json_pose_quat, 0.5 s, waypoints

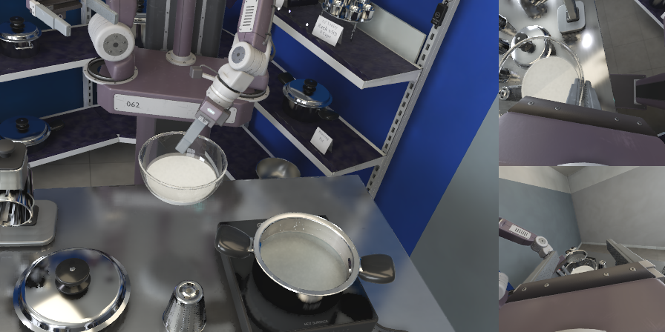R 312 -197 470, 67 74 -7, 74 -67 2, 110. L 357 25 205, 18 -47 -87, -95 15 -27, 11. Camera 1380 -2 983, -77 15 -62, 5 98 17
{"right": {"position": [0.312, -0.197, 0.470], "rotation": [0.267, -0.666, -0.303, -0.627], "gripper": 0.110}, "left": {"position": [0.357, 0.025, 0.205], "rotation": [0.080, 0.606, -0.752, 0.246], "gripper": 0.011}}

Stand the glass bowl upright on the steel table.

{"right": {"rotation": [0.267, -0.665, -0.304, -0.628]}, "left": {"position": [0.315, -0.022, 0.124], "rotation": [0.098, 0.465, -0.848, 0.235], "gripper": 0.000}}
